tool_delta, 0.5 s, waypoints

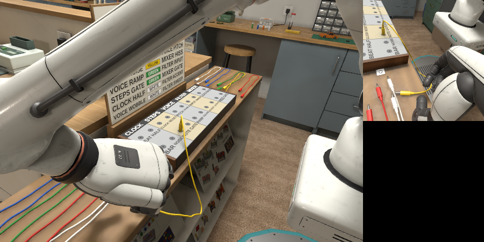R -73 373 344, -10 94 33, 96 0 30, 10, tips 24 44 154, 25 89 157, 9 61 105, -14 57 94, -31 56 84. Base. Camera 421, 3 51 86, 100 -6 0

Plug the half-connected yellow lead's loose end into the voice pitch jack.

R517509548501500499501t500500500i499500500m500500500r500500500l500500500 B500500500
